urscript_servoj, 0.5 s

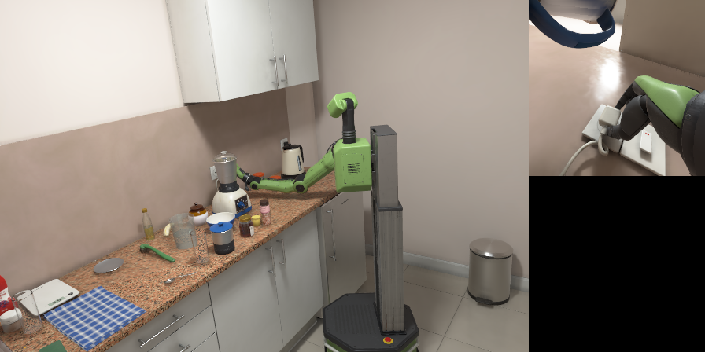R joints 44 19 52 28 10, 794 -345 1074, 99 -14 -6, 7 8 99, 23, tips 13 18 124, 15 67 124, 6 46 63, -10 43 56. Torso joints 647. Base. Camera 204 1904 1703, 14 -95 -29, -99 -11 -11
servoj([0.7658, 0.3246, 0.8999, 0.4820, 0.1685])
rq_move(194)
set_thumb([0.013, 0.018, 0.124])
set_index([0.015, 0.067, 0.124])
set_middle([0.006, 0.046, 0.063])
set_ring([-0.010, 0.043, 0.056])
set_torso([0.647])
set_base([0.000, 0.000, 0.0000])

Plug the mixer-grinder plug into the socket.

servoj([0.7829, 0.3291, 0.8551, 0.5231, 0.2794])
rq_move(232)
set_thumb([0.017, 0.041, 0.119])
set_index([0.018, 0.047, 0.119])
set_middle([0.006, 0.045, 0.063])
set_base([0.000, 0.000, -0.0003])
